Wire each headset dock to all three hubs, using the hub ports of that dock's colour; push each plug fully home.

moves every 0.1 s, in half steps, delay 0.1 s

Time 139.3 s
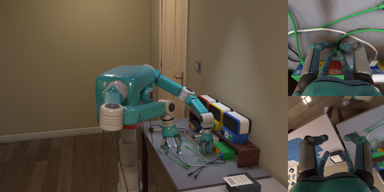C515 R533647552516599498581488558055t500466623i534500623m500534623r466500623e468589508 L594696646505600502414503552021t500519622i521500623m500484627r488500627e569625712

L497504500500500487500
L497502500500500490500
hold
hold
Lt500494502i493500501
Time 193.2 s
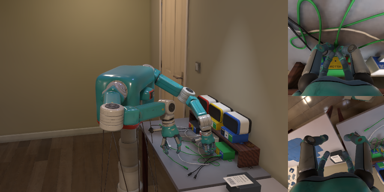C515 R533647552516599498581488558055t500466623i534500623m500534623r466500623e468589508 L596694635518598504416513552007t500509620i513500622m500489622r493500621e568623700

L506510502493500528500
L503506500495500519500
L500502500
L499498502499500502500
hold
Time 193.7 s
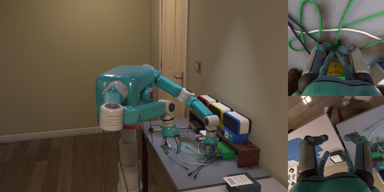C515 R533647552516599498581488558055t500466623i534500623m500534623r466500623e468589508 L597697635500600500414500552007t500509620i513500622m500489622r493500621e567623698

Lt500479484m500534471
Lt500484488i472500480m500527480r525500480
Lt500494497i489500495m500511495r509500495
Lt500501500i501500500m500499500r499500500
Lt500502500i502500500m500498500r498500500
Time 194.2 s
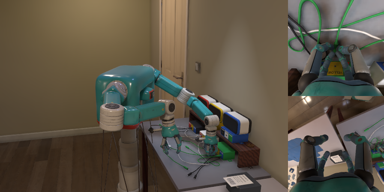C515 R533647552516599498581488558055t500466623i534500623m500534623r466500623e468589508 L597697635500600500414500552009t500510621i514500623m500487623r492500622e567623698

Lt500503500i502500499m500498499r497500500
Li501500499
Lt500502500r498500500
hold
hold
